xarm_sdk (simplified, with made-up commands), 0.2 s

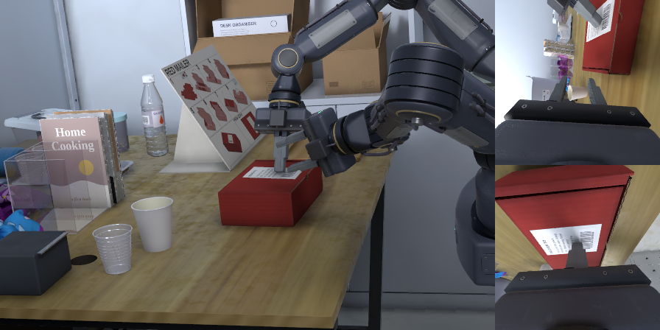R 538 -14 835, 3 42 -91, -100 1 -3, 0. L 467 141 903, 89 -32 -33, -35 0 -94, 40. Base. Camera 21 1565 1296, 34 -90 -26, -94 -32 -10
right.set_servo_cartesian([537.9, -14.0, 834.7, -178.2, 24.9, -89.6])
right.set_gripper_position(0)
left.set_servo_cartesian([466.9, 141.5, 902.5, -109.3, -6.1, -107.5])
left.set_gripper_position(311)
base.move(0.0, 0.0, 0.0)

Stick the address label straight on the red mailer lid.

right.set_servo_cartesian([537.6, -14.5, 830.1, -178.4, 24.8, -89.6])
right.set_gripper_position(1)
left.set_servo_cartesian([466.9, 141.5, 902.2, -109.3, -6.0, -107.5])
base.move(0.0, 0.1, 0.0)
